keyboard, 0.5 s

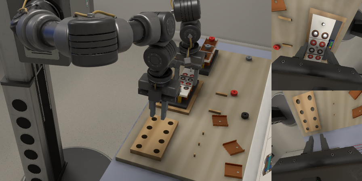R 62 760 902, 0 100 0, 92 0 -39, 23. L 183 856 1212, 0 100 0, -93 0 37, 58. Base. Camera 949, 0 60 80, 100 1 0

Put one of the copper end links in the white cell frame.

R> d106 f51 w12 e19 z41 L> r53 w18 z15
